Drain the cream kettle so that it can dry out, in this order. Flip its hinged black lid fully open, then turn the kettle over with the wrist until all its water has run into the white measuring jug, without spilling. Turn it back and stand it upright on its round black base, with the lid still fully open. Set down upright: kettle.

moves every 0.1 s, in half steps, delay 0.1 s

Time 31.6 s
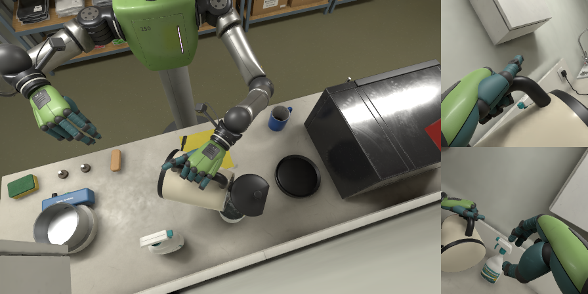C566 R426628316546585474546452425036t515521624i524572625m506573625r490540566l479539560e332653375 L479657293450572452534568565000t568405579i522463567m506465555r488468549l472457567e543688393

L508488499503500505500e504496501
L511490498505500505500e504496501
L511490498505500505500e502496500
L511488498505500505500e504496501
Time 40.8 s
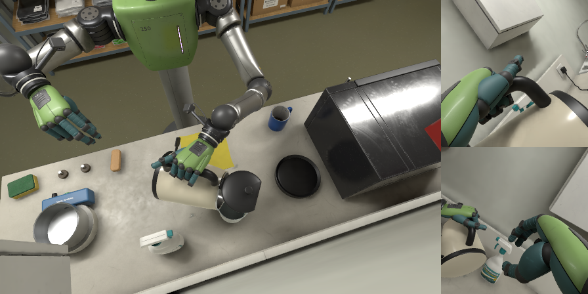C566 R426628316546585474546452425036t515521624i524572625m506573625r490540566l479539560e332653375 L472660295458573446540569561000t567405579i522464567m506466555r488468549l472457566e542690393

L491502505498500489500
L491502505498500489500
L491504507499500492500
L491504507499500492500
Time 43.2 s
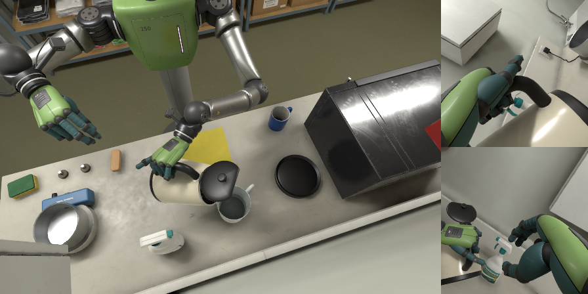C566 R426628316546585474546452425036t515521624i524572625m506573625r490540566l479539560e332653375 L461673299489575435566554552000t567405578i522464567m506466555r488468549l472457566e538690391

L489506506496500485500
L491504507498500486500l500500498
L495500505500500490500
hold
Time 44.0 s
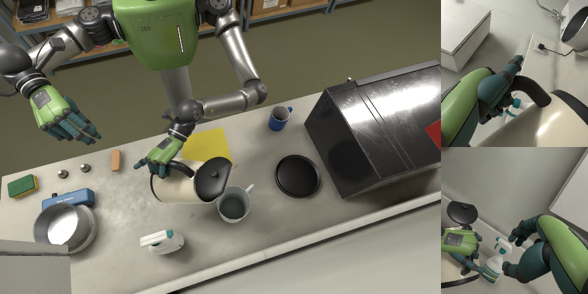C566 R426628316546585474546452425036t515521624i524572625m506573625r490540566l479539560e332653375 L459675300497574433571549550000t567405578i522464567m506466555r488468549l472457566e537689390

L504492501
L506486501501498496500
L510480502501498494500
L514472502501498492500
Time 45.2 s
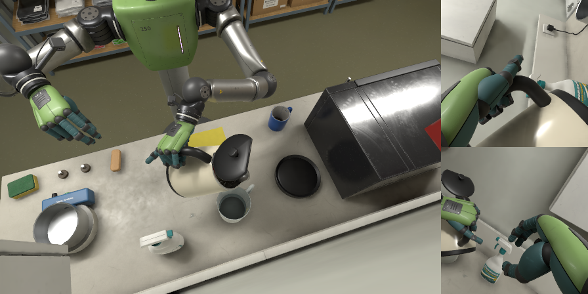C566 R426628316546585474546452425036t515521624i524572625m506573625r490540566l479539560e332653375 L476655300516574434571537559000t567405578i522464567m506466555r488468549l472457566e543674387

R500500500 L583474500502480474500e531464511
L589490501503480472500e536472516
L595506500505478470500e537480521
L597514501505478468500e535486522
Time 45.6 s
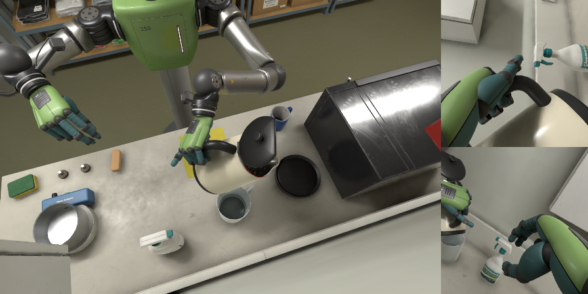C566 R426628316546585474546452425036t515521624i524572625m506573625r490540566l479539560e332653375 L496651300538570439567524570000t567405578i522464567m506466555r489468549l472457566e549667390

L595518500505478468500e532492524
L598518499503476468500e532492524
L596522498503478470500e530496524
L595528500505478470500e528500525
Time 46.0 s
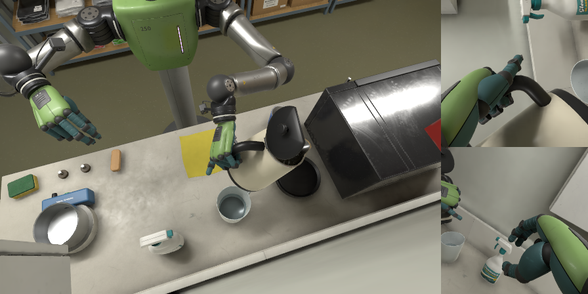C566 R426628316546585474546452425036t515521624i524572625m506573625r490540566l479539560e332653375 L519656300562560449558509581000t567404578i522464567m506466555r489468549l472457566e557665395

L589540499505478472500e526508525
L584552498504480474500e522514524
L573564499504484476500e520522524
L565576499504486478500e516528523
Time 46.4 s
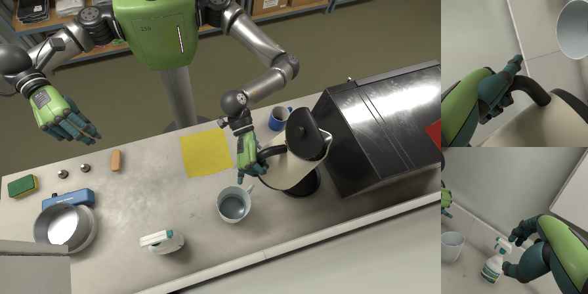C566 R426628316546585474546452425036t515521624i524572625m506573625r490540566l479539560e332653375 L539666300579547461545499589000t567404578i522463567m506466555r489468549l472457566e563667401

L555584499503486480500e511532520
L551590501503488482500e507534519
L548590502505490485500e507534519
L550586505504490487500e507532519
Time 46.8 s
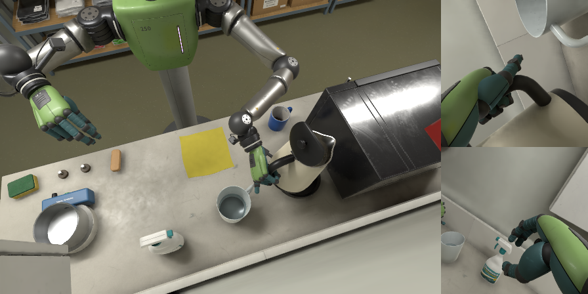C566 R426628316546585474546452425036t515521624i524572625m506573625r490540566l479539560e332653375 L552685300587537469536493593000t567404577i522463567m506466555r489468549l472458566e565675406

L547576508504494490500e510526524
L542564513503498492500e514520527
L534548516e514514525
L526536515e513510520
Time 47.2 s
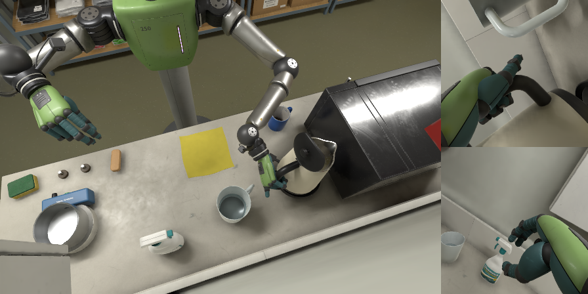C566 R426628316546585474546452425036t515521624i524572625m506573625r490540566l479539560e332653375 L562702303591533473532490594000t567404577i522463567m506466555r489468549l472458566e567681411

L518526511e507506516
L515516509e507504509
Le503500505
L500498502504498499500
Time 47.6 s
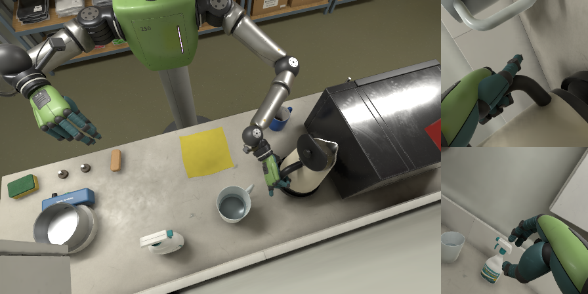C566 R426628316546585474546452425036t515521624i524572625m506573625r490540566l479539560e332653375 L567708305591533473532490594000t567404577i522463567m506466555r489468549l472458566e569683415

hold
hold
L498500500
L498506500505502497500
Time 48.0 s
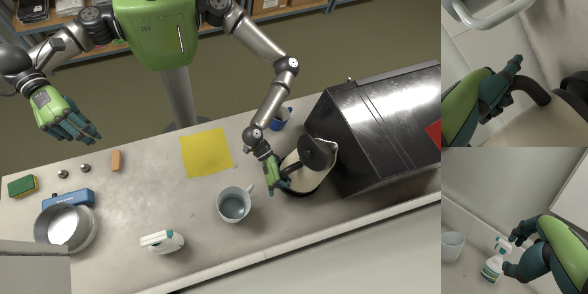C566 R426628316546585474546452425036t515521624i524572625m506573625r490540566l479539560e332653375 L567708305591533474531490595000t567404577i522463567m506466555r489468549l472458566e569684415

L496514501507502495500
L497518504507500493500
L495518503
L498514502
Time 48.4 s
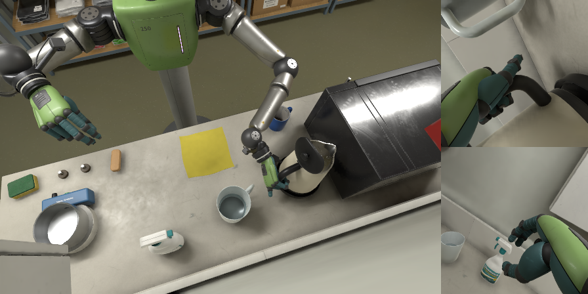C566 R426628316546585474546452425036t515521624i524572625m506573625r490540566l479539560e332653375 L566712305591532474531487594000t567404577i522463567m506466555r489468549l472458566e569685415

L500510500
L500508500
L498508502
L498506502
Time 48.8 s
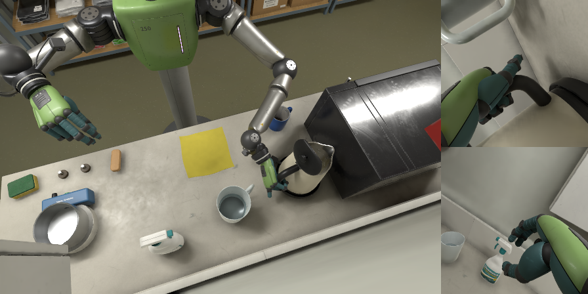C566 R426628316546585474546452425036t515521624i524572625m506573625r490540566l479539560e332653375 L566715305591532474531487594000t567404577i522463567m506466555r489468549l472458566e568686415

hold
hold
L500496500l500500498
hold
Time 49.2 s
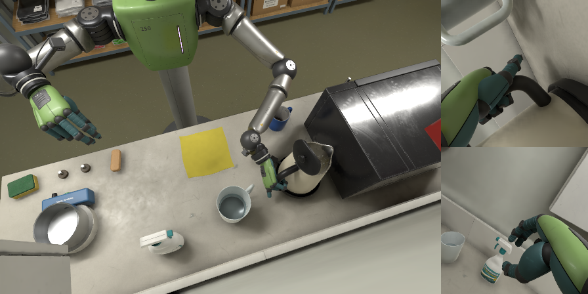C566 R426628316546585474546452425036t515521624i524572625m506573625r490540566l479539560e332653375 L566715305591532474531487594000t567404577i522463567m506466555r489468549l472458566e568687415

hold
hold
L500500500500500500500m499497496r500498497
Li500498505m499498508r500499509l500499503
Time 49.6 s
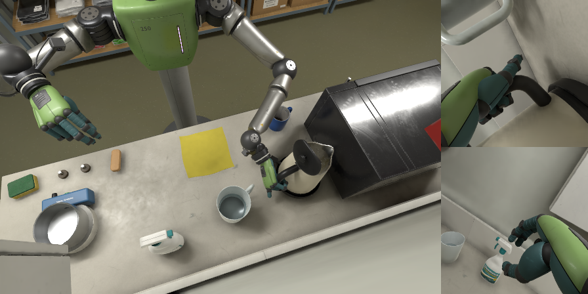C566 R426628316546585474546452425036t515521624i524572625m506573625r490540566l479539560e332653375 L566715305591532474531487594000t567404577i522463567m506466555r489468549l472458566e568686415

Li500484525m499489533r500492533l499491515
Li501466535m499465552r499470550l497477523
Li502459529m500454544r498454544l497479518
Li501473513m500463520
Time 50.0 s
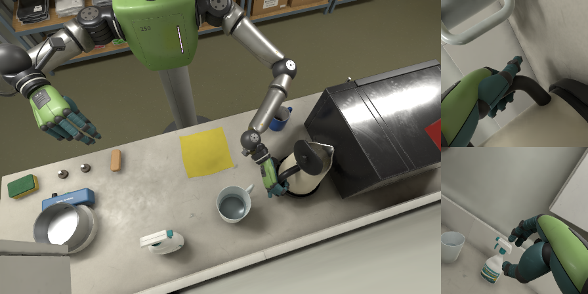C566 R426628316546585474546452425036t515521624i524572625m506573625r490540566l479539560e332653375 L566715305591532474531488594000t565404579i522441598m505447598r489453592l470443586e568687415

L500502502500500500500i500488504m500482506r499480507l499492503
Lt499500501i500495501m500492502r500493501
hold
Lr500499500
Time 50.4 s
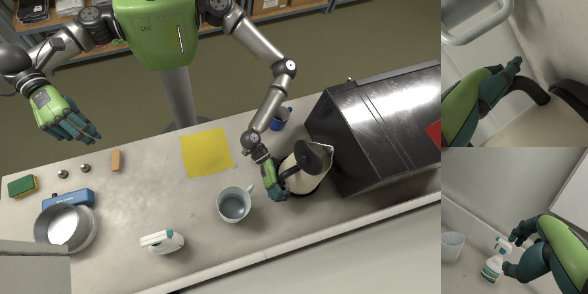C566 R426628316546585474546452425036t515521624i524572625m506573625r490540566l479539560e332653375 L566715305591532474531487594000t564404580i523421605m505418611r487422605l468432591e568687415

L502502502
hold
L499500504
L497494504t500501500
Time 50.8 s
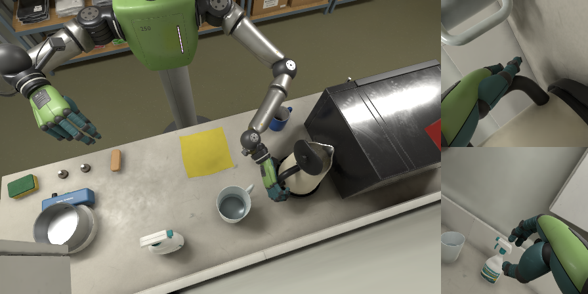C566 R426628316546585474546452425036t515521624i524572625m506573625r490540566l479539560e332653375 L566715305591532474531487594000t564404580i523419605m505416611r487422605l468431591e568687415

L494486501
L488478498
L482472499t501500500
L478460498
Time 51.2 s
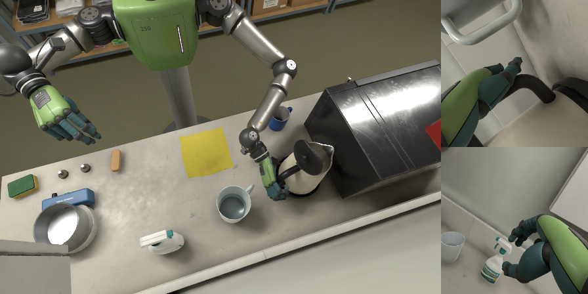C566 R426628316546585474546452425036t515521624i524572625m506573625r490540566l479539560e332653375 L564712306591531474531487594000t564405580i523419605m505416611r487422605l468431591e568686415

L472450497
L464438500
L459426505
L460420517e499468482
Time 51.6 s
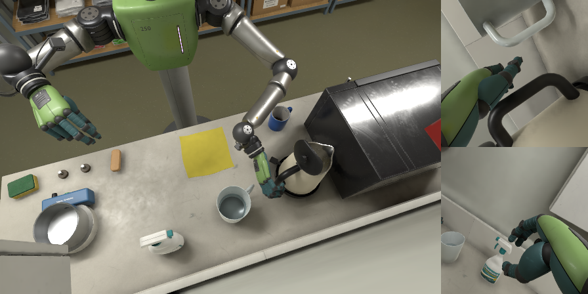C566 R426628316546585474546452425036t515521624i524572625m506573625r490540566l479539560e332653375 L557699306591531474531487594000t565405580i523419605m505416611r487422605l468431591e567683412

L462424532
L466424543
L467426547
L469428547
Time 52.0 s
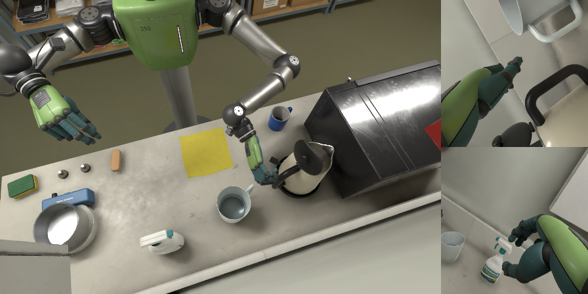C566 R426628316546585474546452425036t515521624i524572625m506573625r490540566l479539560e332653375 L549682313591531473532487594000t565405580i523419605m505416611r487422605l468431591e568677410

L467428549
L467428549
L470432546e496466485
L478448535
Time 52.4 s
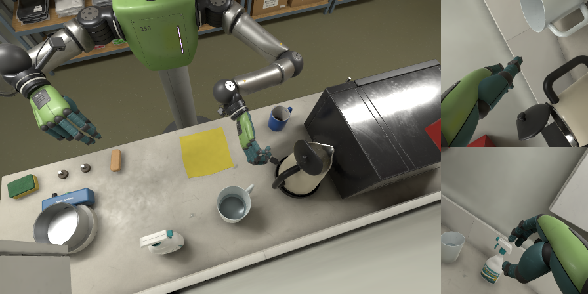C566 R426628316546585474546452425036t515521624i524572625m506573625r490540566l479539560e332653375 L542667324591531473532487594000t565405580i523419605m505416611r487422605l468431591e569672408

L484466522
L492482511
hold
hold
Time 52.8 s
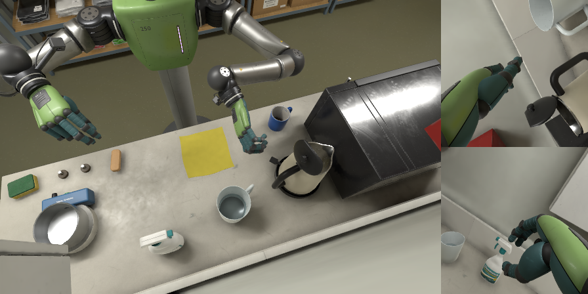C566 R426628316546585474546452425036t515521624i524572625m506573625r490540566l479539560e332653375 L539660328591531474532487594000t565405580i523419605m505416611r487422605l468431591e568667407

hold
hold
hold
L500502500
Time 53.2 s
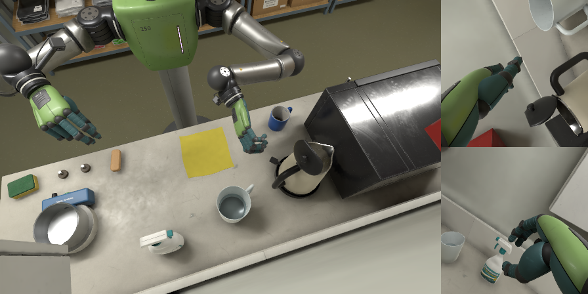C566 R426628316546585474546452425036t515521624i524572625m506573625r490540566l479539560e332653375 L539660328591531474531487594000t565405580i523419605m505416611r487422605l468431591e568667407

hold
hold
hold
hold
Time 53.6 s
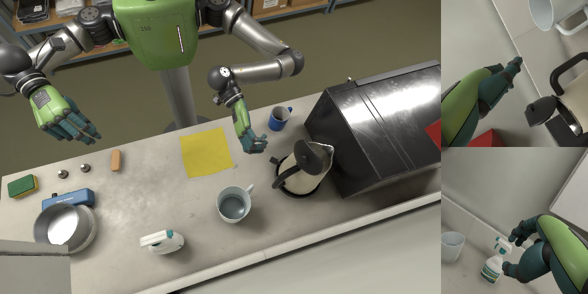C566 R426628316546585474546452425036t515521624i524572625m506573625r490540566l479539560e332653375 L539660328591531474531487594000t565405580i523419605m505416611r487422605l468431591e568668407

hold
L502500500
hold
hold
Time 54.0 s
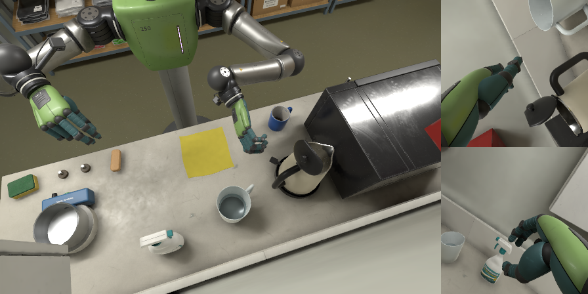C566 R426628316546585474546452425036t515521624i524572625m506573625r490540566l479539560e332653375 L539660328591531474531487594000t565405580i523419605m505416611r487422605l468431591e568668407

hold
hold
hold
hold
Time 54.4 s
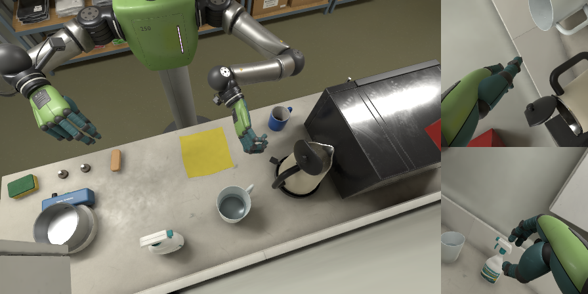C566 R426628316546585474546452425036t515521624i524572625m506573625r490540566l479539560e332653375 L539660328591531474531487594000t565405580i523419605m505416611r487422605l468431591e568668407

hold
hold
hold
hold
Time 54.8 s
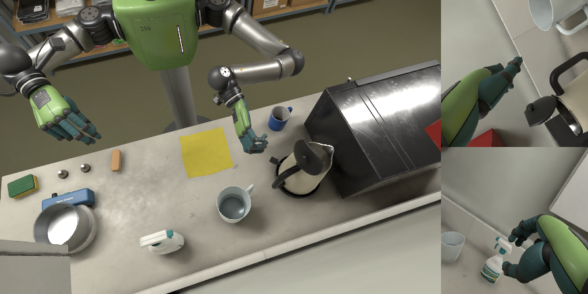C566 R426628316546585474546452425036t515521624i524572625m506573625r490540566l479539560e332653375 L539660328591531474531487594000t565405580i523419605m505416611r487422605l468431591e568668407

done
